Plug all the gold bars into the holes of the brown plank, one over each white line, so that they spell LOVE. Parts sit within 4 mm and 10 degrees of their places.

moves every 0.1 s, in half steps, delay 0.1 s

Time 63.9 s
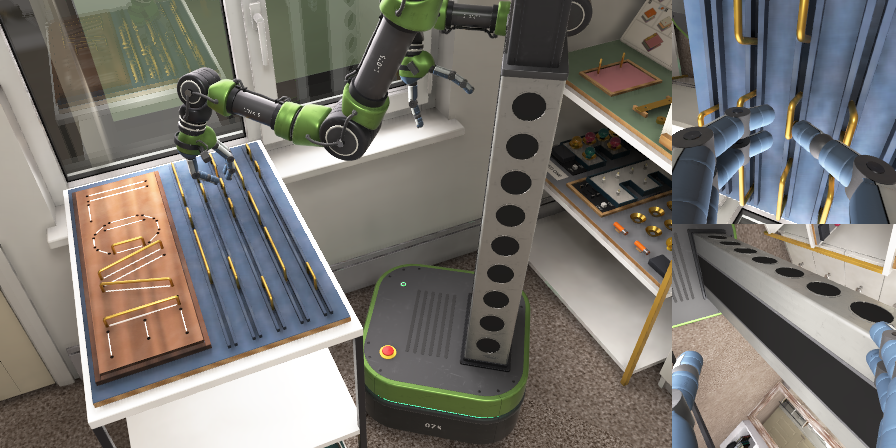C541 R554709592556571457579438500126t500425646i512574647m488574647e620652595 L418725553529595511411531467013t500515646i512485647m488485647e496674518

hold
Lt500494500i500506500m500506500
Lt500498499i500502499m500502499
Lt500495498i500505498m500505498
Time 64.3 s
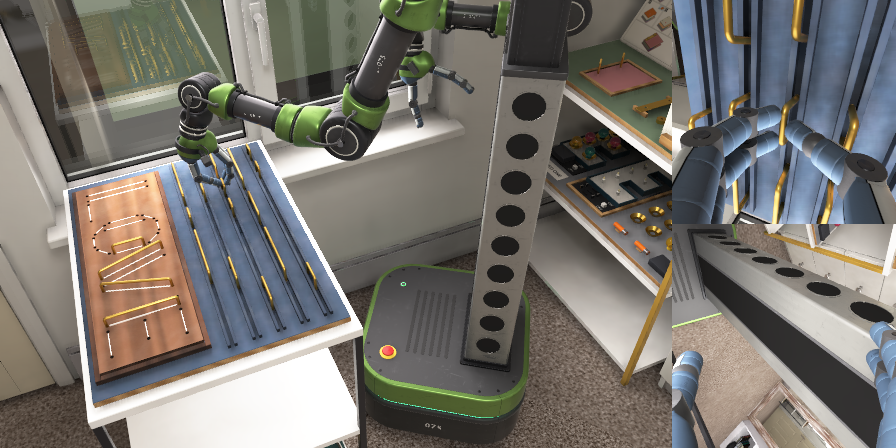C541 R554709592556571457579438500126t500425646i512574647m488574647e620652595 L418727552529595511411531467003t500509646i512489647m488489647e496674518

Lt500491495i500508496m500508496
L502494501t500489495i500509496m500509496
L502480501
L500462500i500509496m500509496
L498442499
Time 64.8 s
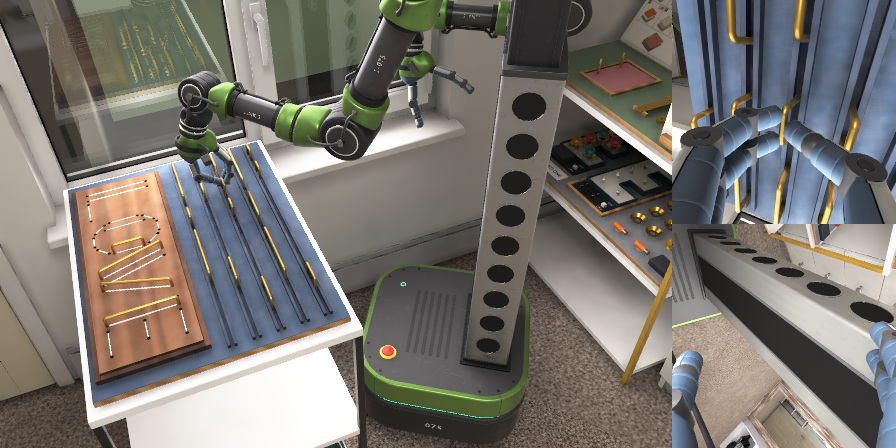C541 R554709592556571457579438500126t500425646i512574647m488574647e620652595 L418727552529595511411531467001t500508645i512490647m488490647e496674518

L489436491500494500500
L474440482500484500500
L443456463500466500500
L407474441500446500500
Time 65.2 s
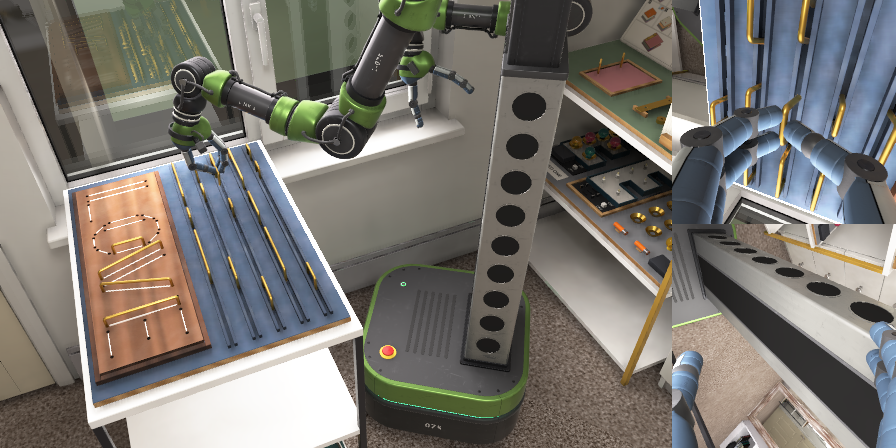C541 R554709592556571457579438500126t500425646i512574647m488574647e620652595 L415717551528595512413531462001t500508645i512490647m488490647e494673519

L375488421500430500500
L355496407500418500500
L355496404499418502500
L368496412499424502500
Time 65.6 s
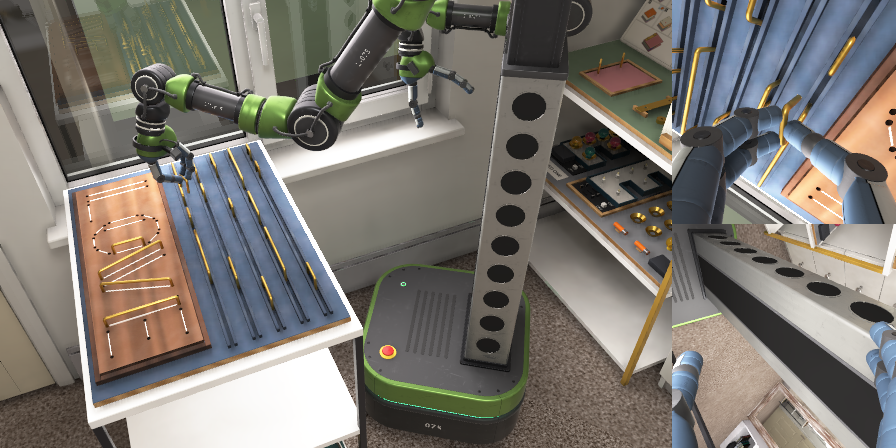C541 R554709592556571457579438500126t500425646i512574647m488574647e620652595 L395715539522595522433532432001t500508645i512490647m488490647e480666518

L399496431499440502500
L434496455499460502500
L465498476499478502500
hold
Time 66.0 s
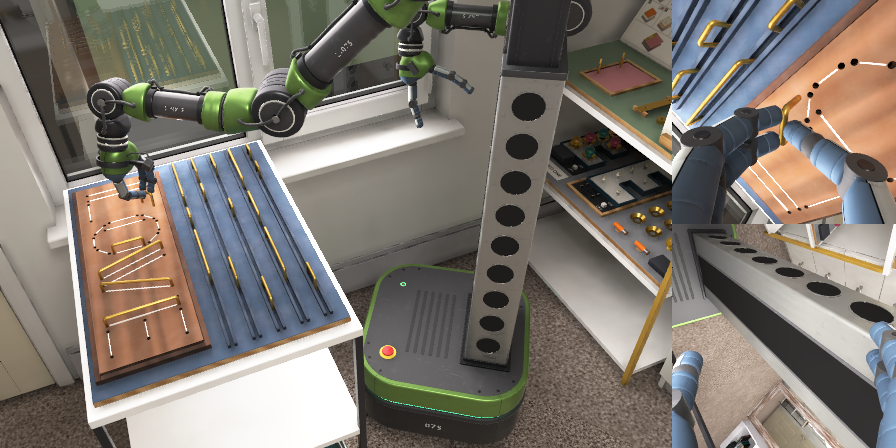C541 R554709592556571457579438500126t500425646i512574647m488574647e620652595 L379715529514595528458531415001t500508645i512490647m488490647e465655515

L497498498
hold
hold
L501510498507500497500
L499522497512500496500
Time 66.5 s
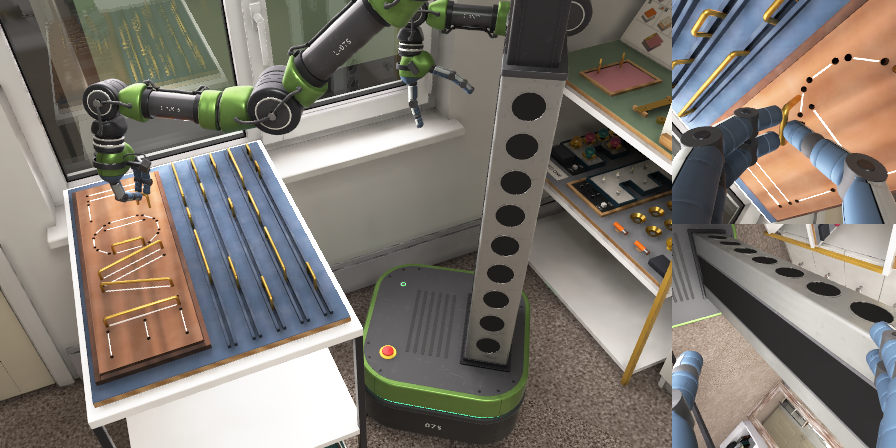C541 R554709592556571457579438500126t500425646i512574647m488574647e620652595 L377715528513595528460531414001t500508645i512490647m488490647e463654514

L500534496515500495500
L500536496512500496500
L501532498
L501524498
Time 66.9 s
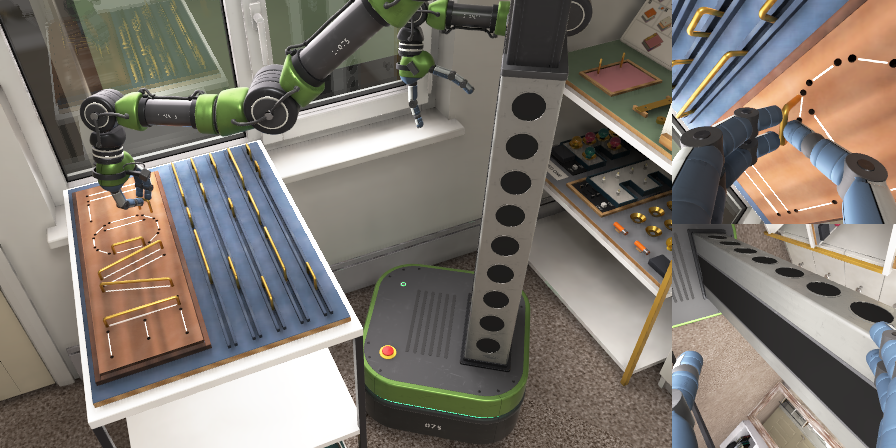C541 R554709592556571457579438500126t500425646i512574647m488574647e620652595 L377719527515593534461538416001t500508645i512490647m488490647e461652513

L502520501
L502518501
hold
hold
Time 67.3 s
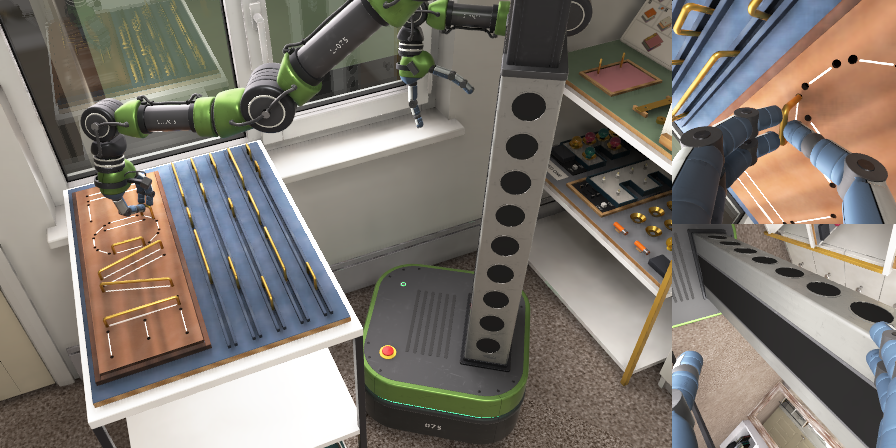C541 R554709592556571457579438500126t500425646i512574647m488574647e620652595 L377723527516592535462539416001t500508645i512490647m488490647e460651513

hold
hold
Lt500495498i500505499m500504499
L500496500t500501500i500501500m500501500
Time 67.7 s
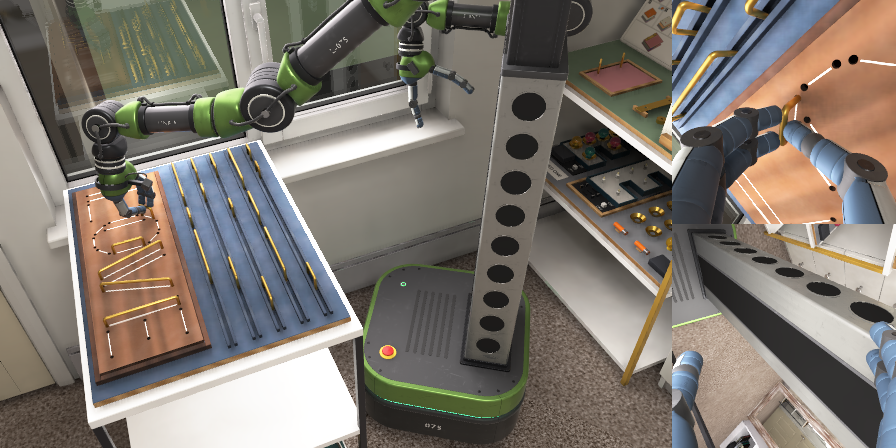C541 R554709592556571457579438500126t500425646i512574647m488574647e620652595 L377724528516592535462539416001t500508645i512490647m488490647e460651513

L499488497t500502500i500499500m500499500
L499482494t500503500i500497500m500497500
Lt500503500i500496500m500496500
L502490497t500504500i500497500m500497500
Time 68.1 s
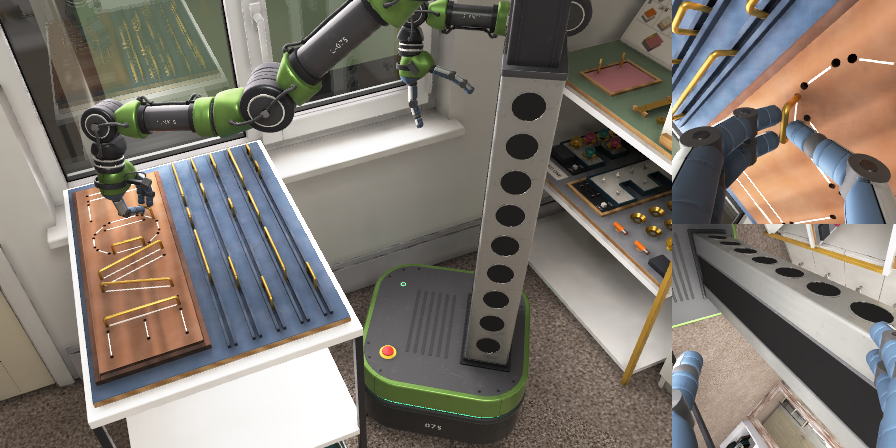C541 R554709592556571457579438500126t500425646i512574647m488574647e620652595 L377723527516592535461539416004t500511645i512489647m488489647e460651513

L503494499
hold
Lt500501500
hold
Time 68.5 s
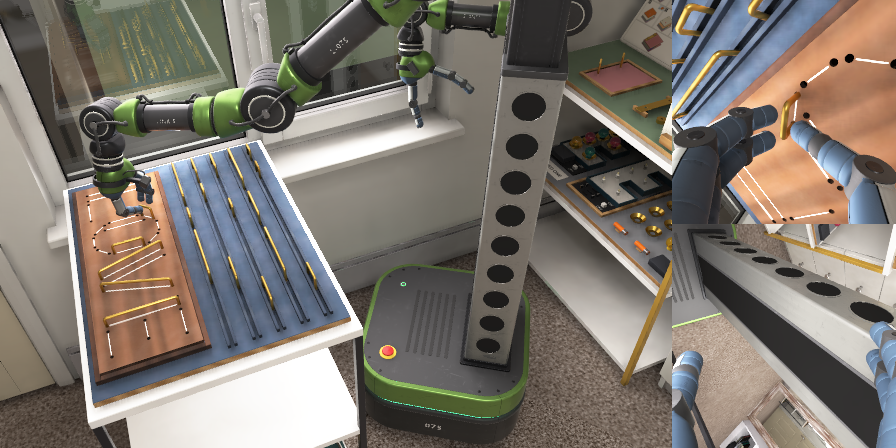C541 R554709592556571457579438500126t500425646i512574647m488574647e620652595 L377722527516592535461539416010t500514646i512486647m488487647e460651512

L503498502490500505500t500495500i500506500m500506500
L505496508471500513500
L507496511465500516500t500495500i500506500
L505496510472500511500t500495500i500506500m500506500
L504502505t500499499i500502499m500502499
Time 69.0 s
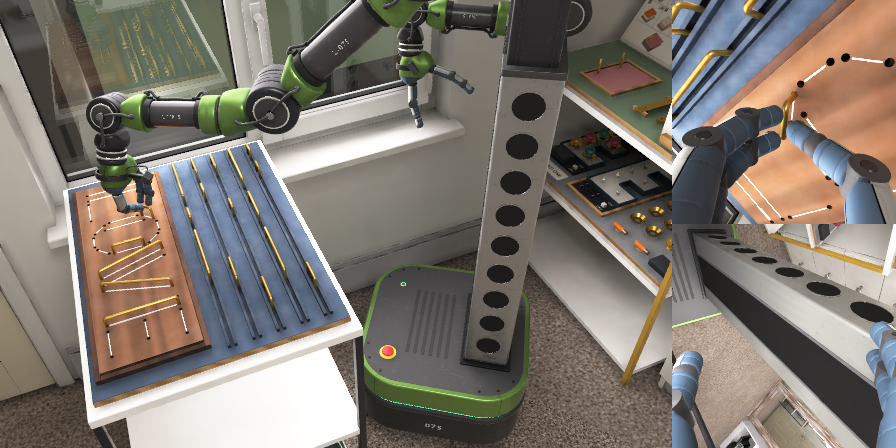C541 R554709592556571457579438500126t500425646i512574647m488574647e620652595 L377722527511596525460528413002t500510646i512491647m488491647e463653515

L503512499t500492497i500507497m500507497
L503522499499500502500t500484492i500513494m500513494
L504528500t500482491i500514493m500514493
L507530500t500488494i500511495m500510495
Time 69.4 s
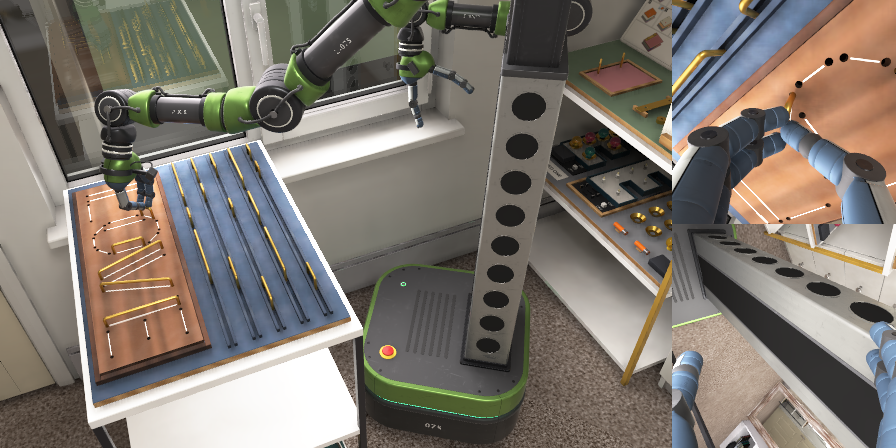C541 R554709592556571457579438500126t500425646i512574647m488574647e620652595 L377723528509598519459521411000t500505644i512496646m488496645e464654517

Lt500488494m500511495
Li500512495
Lt500487493m500512495
Lt500486492i500513494m500513494
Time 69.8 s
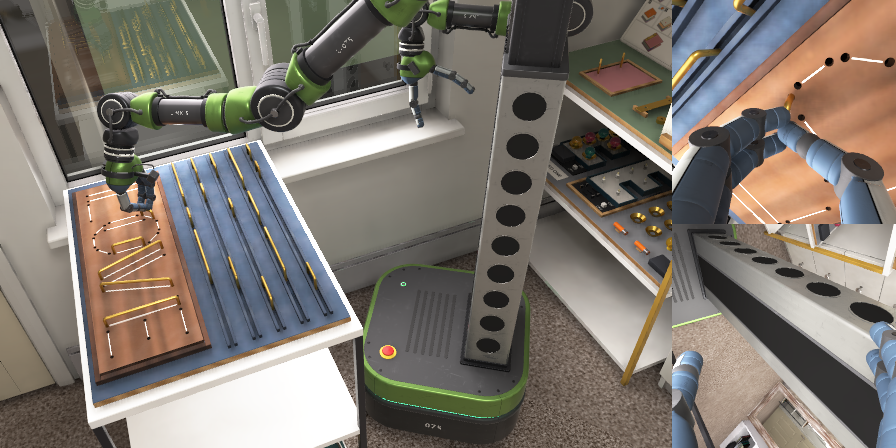C541 R554709592556571457579438500126t500425646i512574647m488574647e620652595 L377724528508598519459520411000t500504643i512496646m488496646e464654517

hold
L506518499t500485492i500514494
L506508499t500492495i500507496m500507496
L506496499t500506500i500495500m500495500
L506478499t500515502i500486501m500486501
L506458499t500516503i500484502m500485502
L508442495
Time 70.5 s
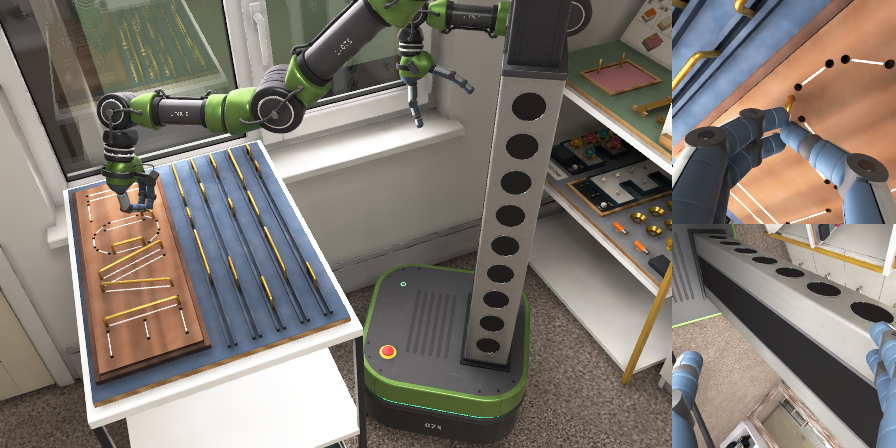C541 R554709592556571457579438500126t500425646i512574647m488574647e620652595 L378724528508598519459521411000t500508643i512493645m488493645e464655517

L517440487500502500500i500494501
L537456466501506498500m500498500
L560476441504512498500
L587492412505516496500
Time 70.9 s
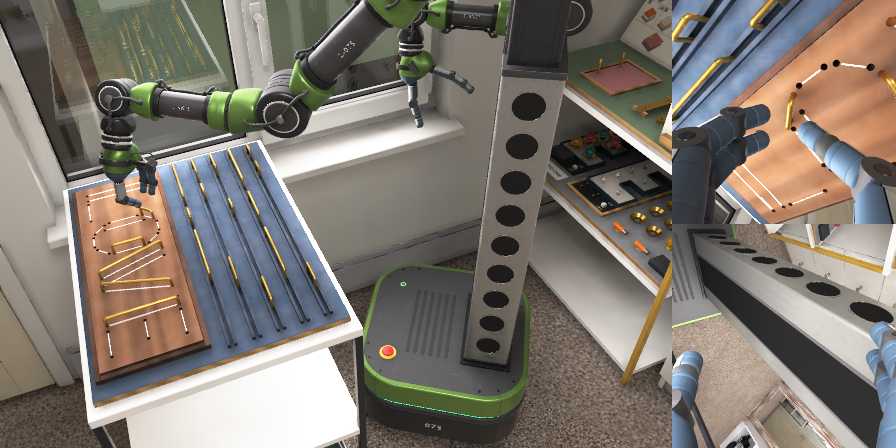C541 R554709592556571457579438500126t500425646i512574647m488574647e620652595 L379716527508598519459521411021t500520646i512481647m488482647e467657516

L606498392505520496500
L623498380505522496500
L628498375505522496500
L630498373505522496500
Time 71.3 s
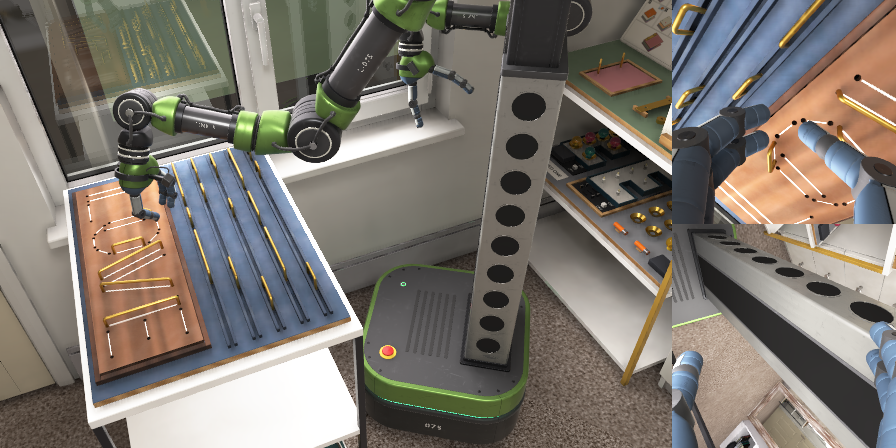C541 R554709592556571457579438500126t500425646i512574647m488574647e620652595 L395714510512597521450524417022t500520646i512481647m488481647e482668508

L630500373505522496500
L628500375505522496500
L625500377505522496500
L613498389503520495500
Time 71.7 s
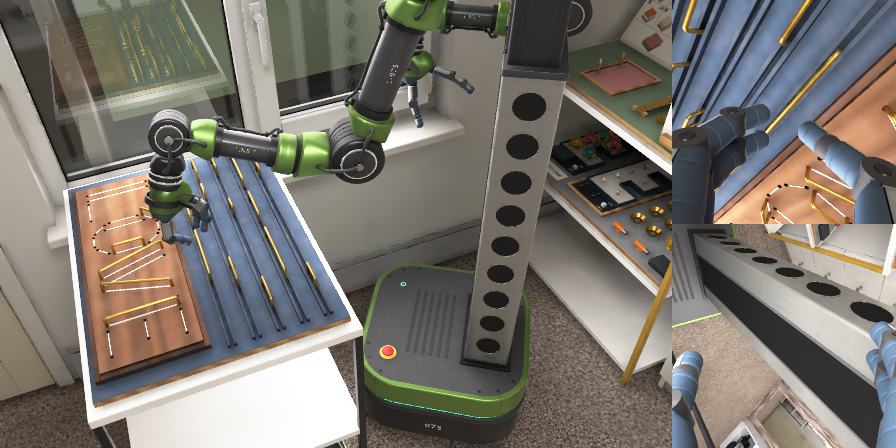C541 R554709592556571457579438500126t500425646i512574647m488574647e620652595 L416714490517596522441527424022t500520646i512481647m488481647e500676501

L595498406503518495500
L569500434502514497500
L541500460
L520500482
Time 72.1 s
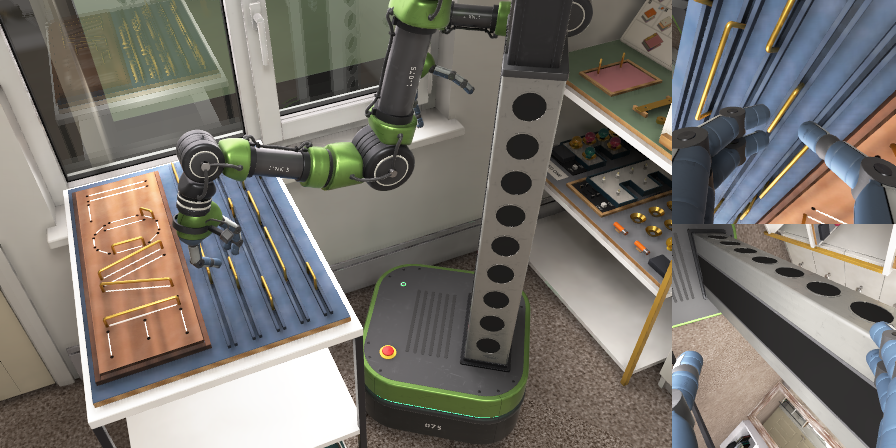C541 R554709592556571457579438500126t500425646i512574647m488574647e620652595 L432714473521595522434531431022t500520646i512481647m488481647e511678499

hold
hold
hold
B500500499
B502498492
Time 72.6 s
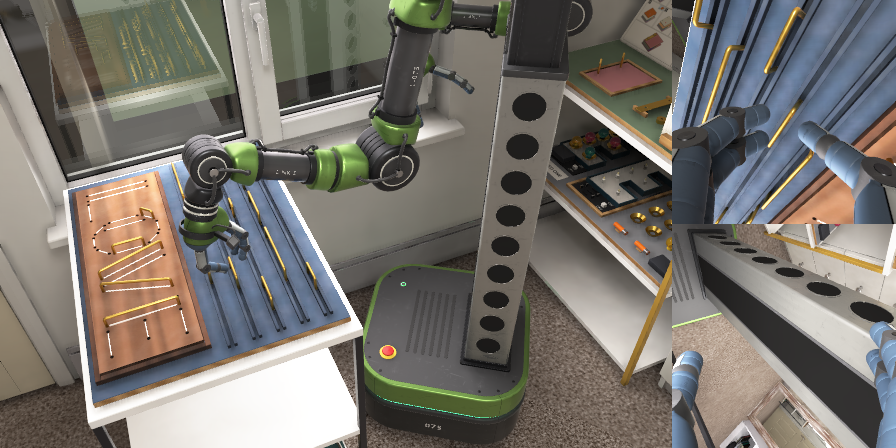C541 R554709592556571457579438500126t500425646i512574647m488574647e620652595 L434714471521595522433531432022t500520646i512481647m488481647e512679499

B505495477
B508492461
B510489446
B512487436
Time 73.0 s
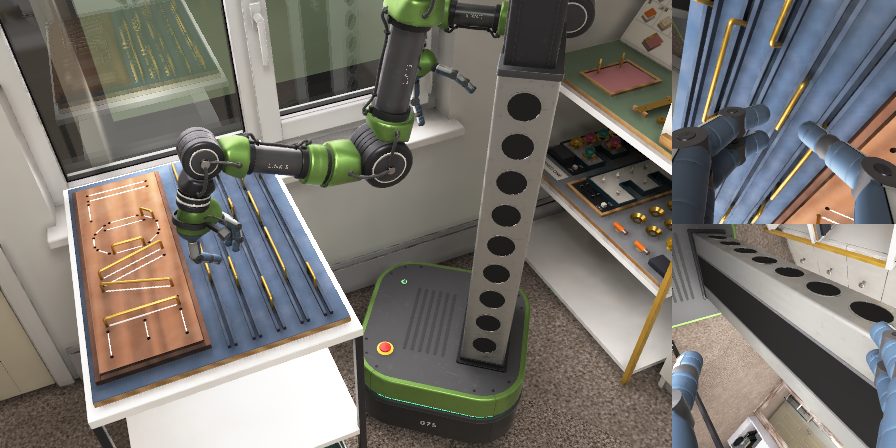C541 R555709594553571454579438495126t500425646i512574647m488574647e621652594 L429714480523595521429531437022t500520646i512481647m488481647e508679504

B514485430
B514485428
B514485430
B512487437
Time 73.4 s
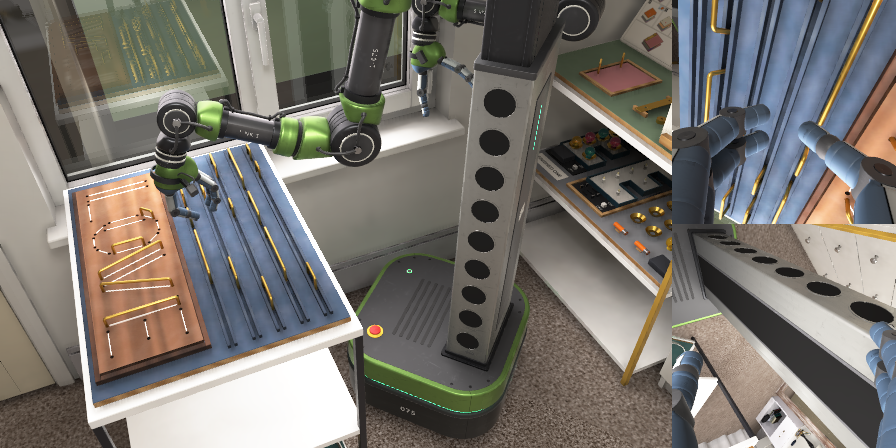C541 R560709602543571444576438480126t500425646i512574647m488574647e624652588 L413714515527595516418531452022t500520646i512481647m488481647e496679523

B510489448
B507492462
B504495478
hold
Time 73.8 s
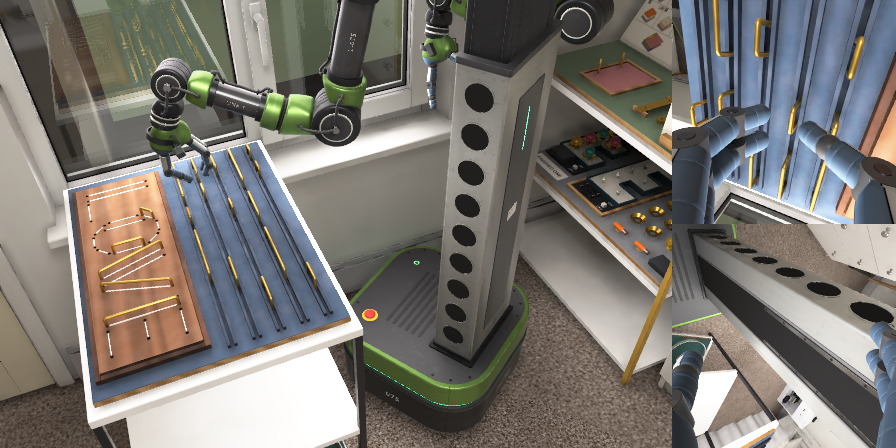C541 R564709607534571438572438469126t500425646i512574647m488574647e626652584 L407714543529595511412531464022t500520646i512481647m488481647e489679539

hold
hold
hold
hold
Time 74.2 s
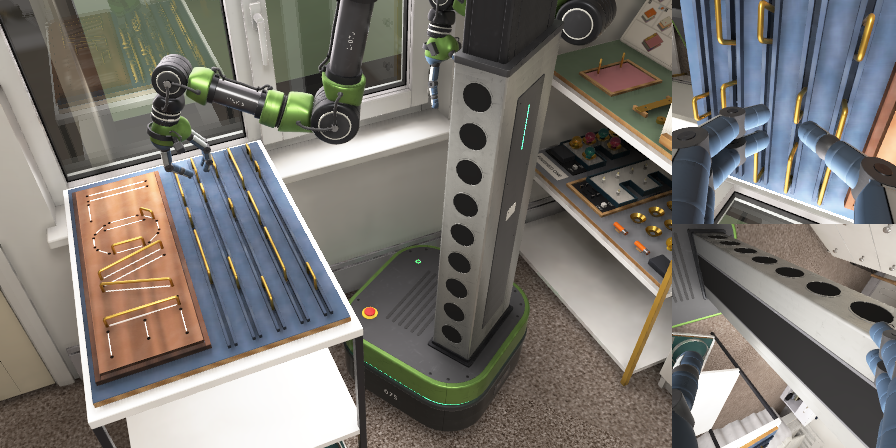C541 R565709608533571438572438467126t500425646i512574647m488574647e627652583 L406714547529595511411531466022t500520646i512481647m488481647e489679540

hold
L502508502
L502518502
L501534504
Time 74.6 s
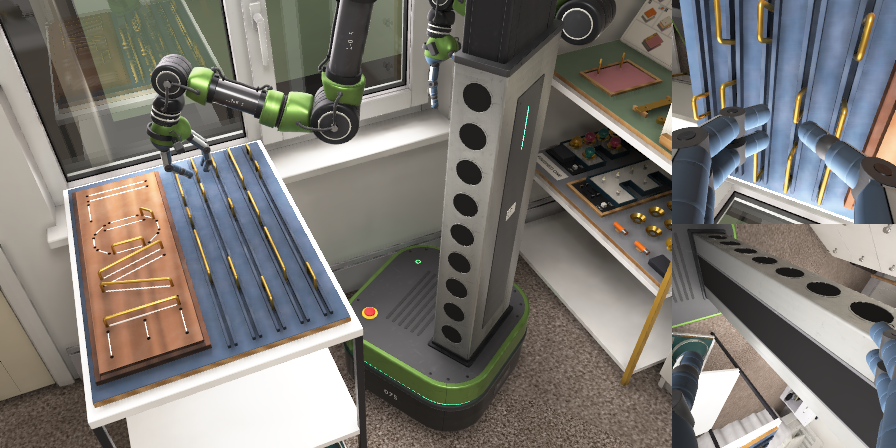C541 R565709608533571438572438467126t500425646i512574647m488574647e627652583 L406714547529595511411531466022t500520646i512481647m488481647e489679540

L503542506500502500500
L501542508
L503536506
L501522504
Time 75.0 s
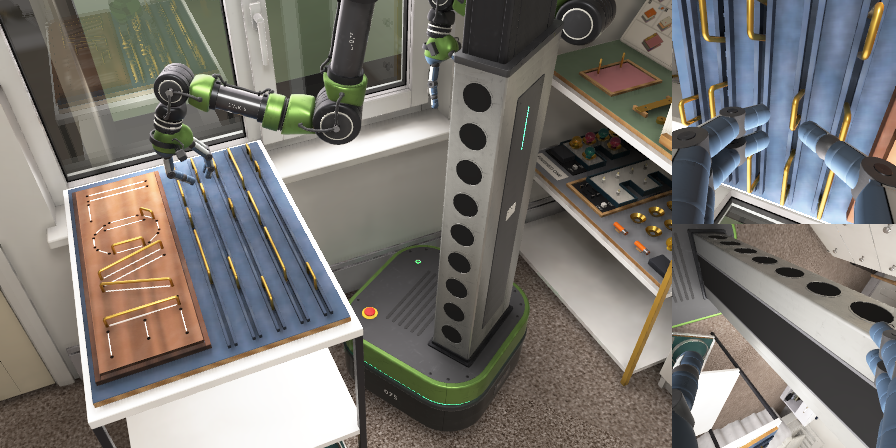C541 R565709608533571438572438467126t500425646i512574647m488574647e627652583 L406720548529595511411531467022t500520646i512481647m488481647e490679540

hold
hold
hold
hold
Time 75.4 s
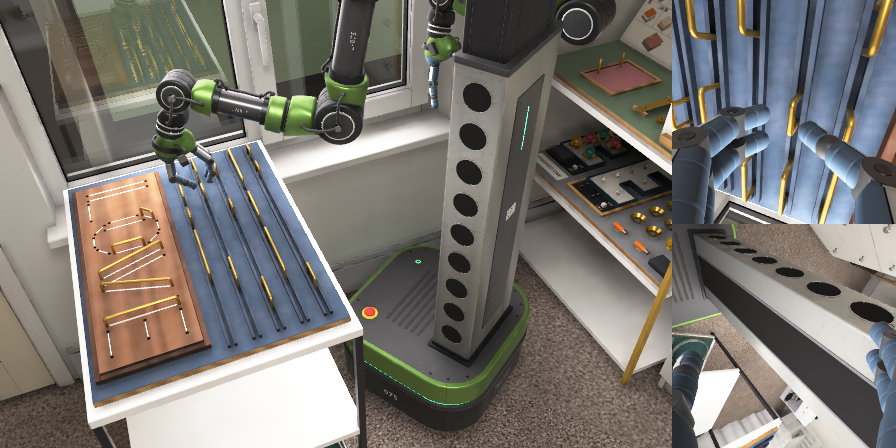C541 R565709608533571438572438467126t500425646i512574647m488574647e627652583 L406723548529595511411531467022t500520646i512481647m488481647e491679540

hold
hold
L500498500
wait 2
L500512498t500494500i500506500m500505500
L500524498
L500528498t500494500i500507500m500505500
L500522500t500494500i500507500m500505500
L500512500t500494500i500507500m500505500
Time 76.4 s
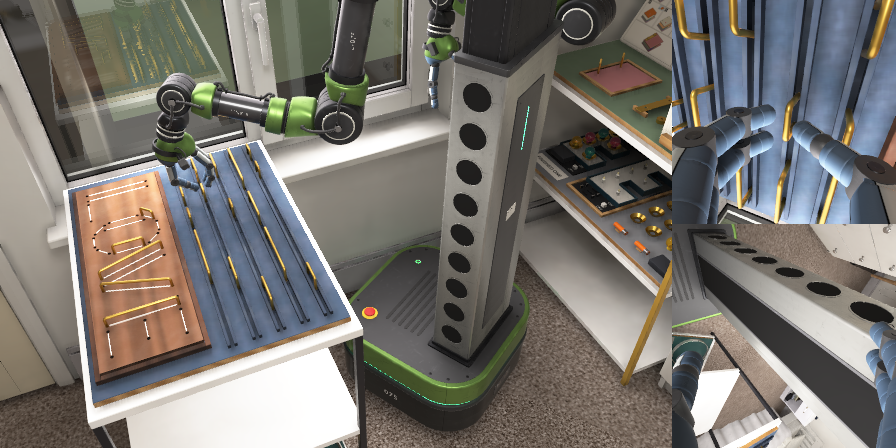C541 R565709608533571438572438467126t500425646i512574647m488574647e627652583 L406726548529595511411531467012t500515646i512486647m488485647e491679540

L502506500t500494500i500507499m500505500
Lt500494500i500507499m500506500
Lt500499500i500502499m500503500
Lt500495497i500505497m500503498
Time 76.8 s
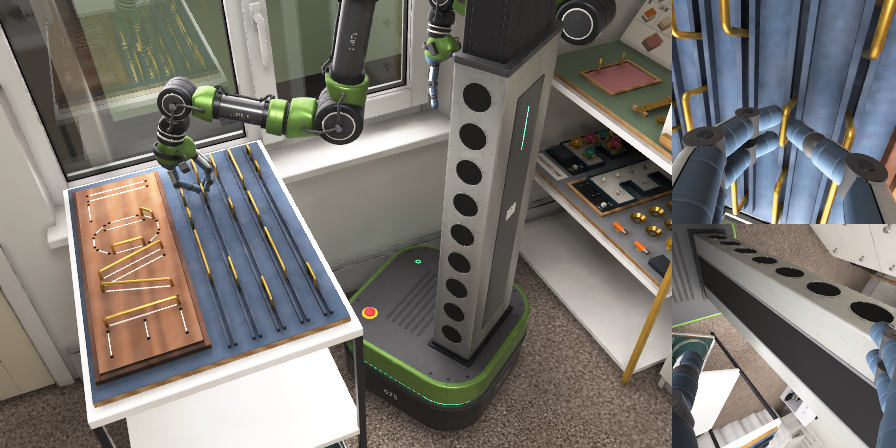C541 R565709608533571438572438467126t500425646i512574647m488574647e627652583 L406728548529595511411531467003t500510646i512491648m488490647e491679540

L502498500t500491495i500508496m500506497
L500488500t500487494i500511496m500508496
L500472500t500489495
L497450496
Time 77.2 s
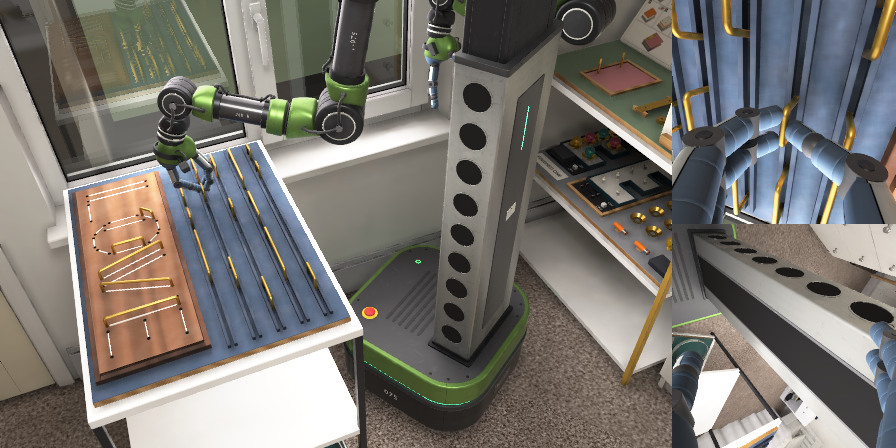C541 R565709608533571438572438467126t500425646i512574647m488574647e627652583 L406727548529595511411531467001t500509645i512491647m488490647e491679540

L490436487
L470436464
L451446437
L429466408
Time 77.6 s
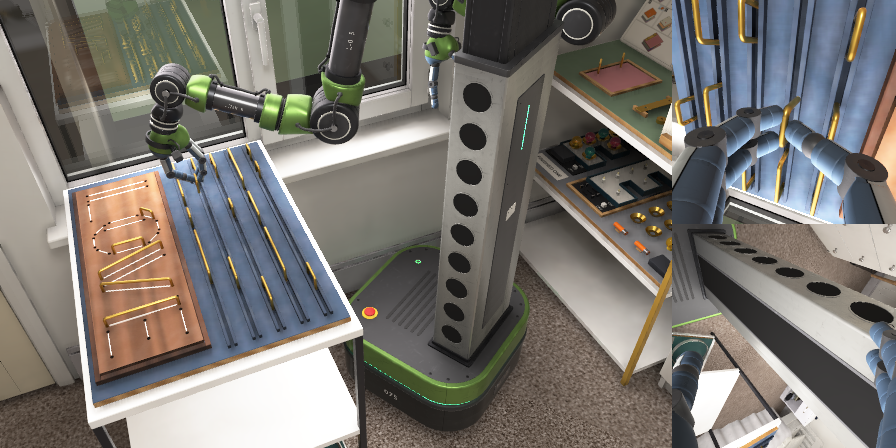C541 R565709608533571438572438467126t500425646i512574647m488574647e627652583 L404718545529595511411531467001t500509645i512491647m488490647e488678540

L413482388
L411492388
L422496400
L444498429
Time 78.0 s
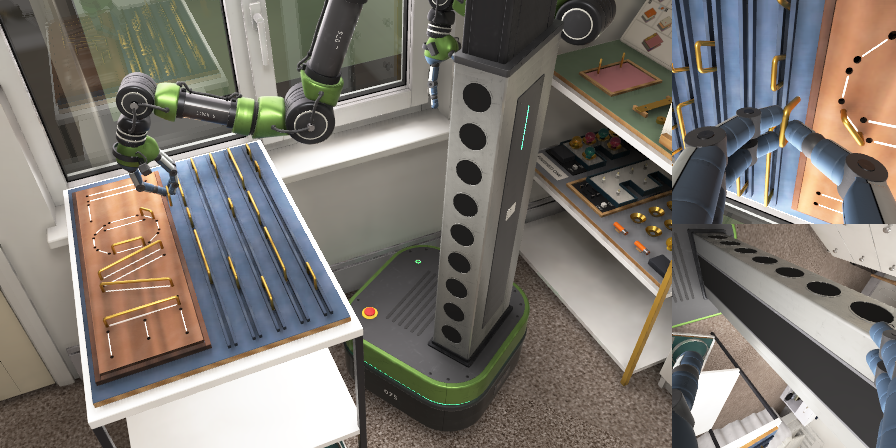C541 R565709608533571438572438467126t500425646i512574647m488574647e627652583 L390715528529595511411531467001t500509645i512491647m488490647e475675537

L467498456
hold
L495496491
hold
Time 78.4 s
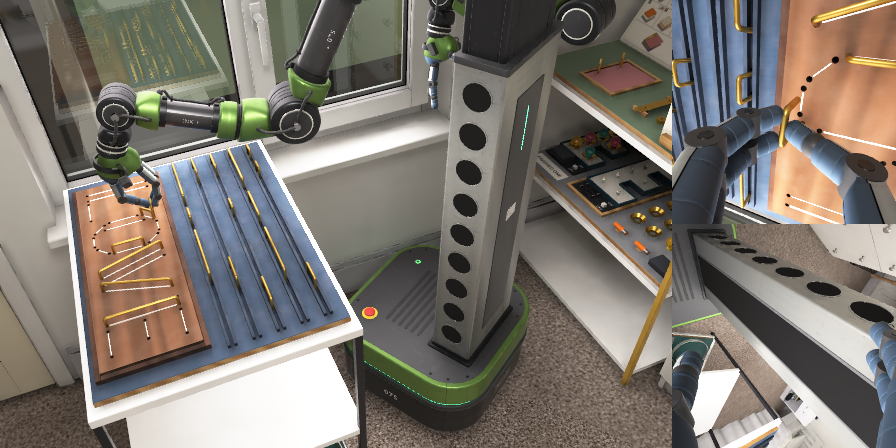C541 R565709608533571438572438467126t500425646i512574647m488574647e627652583 L384715521529595511411531467001t500509645i512491647m488490647e468672533

hold
hold
L502512500498496498500
L504524502497494494500
L504534502497494494500
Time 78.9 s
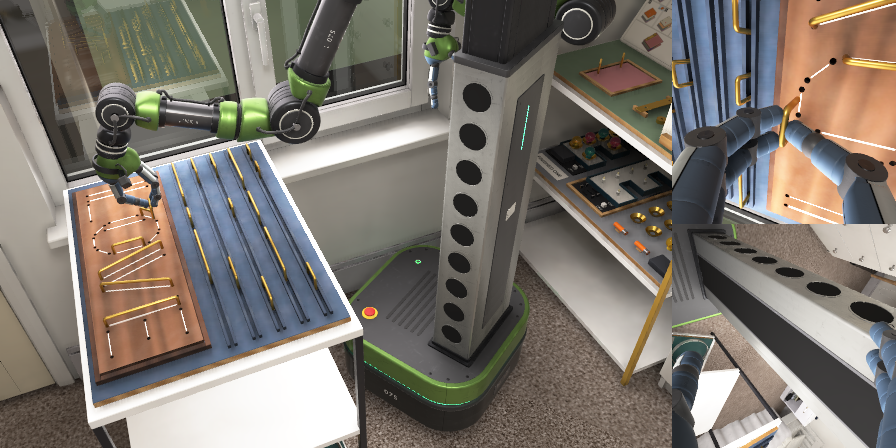C541 R565709608533571438572438467126t500425646i512574647m488574647e627652583 L384715520529595511411531466001t500509645i512491647m488490647e467672533

L502538502497496496500
L502532500
L502526500
L502520500
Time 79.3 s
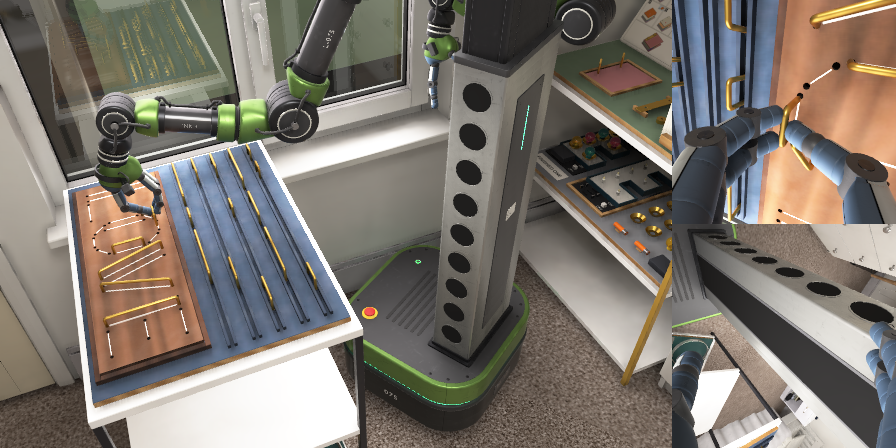C541 R565709608533571438572438467126t500425646i512574647m488574647e627652583 L384721520532594510413533463001t500509645i512491647m488490647e467672534

L502518500
L502512500
hold
L502504500
